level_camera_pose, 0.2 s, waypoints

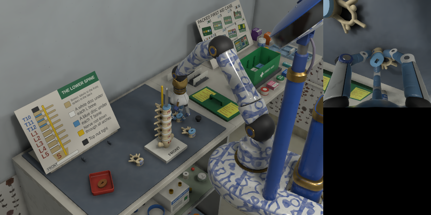R 78 1270 1579, 1 100 -1, -74 1 67, 32, tips 0 -23 146, 22 12 146, -22 12 146. Base. Camera 2102, 0 61 79, 100 1 0
R520817645501600499426501567032t500500500i500500500m500500500 B500500500

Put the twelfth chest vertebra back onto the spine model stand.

R520816645501600499426501567016t500507497i489494496m511494496
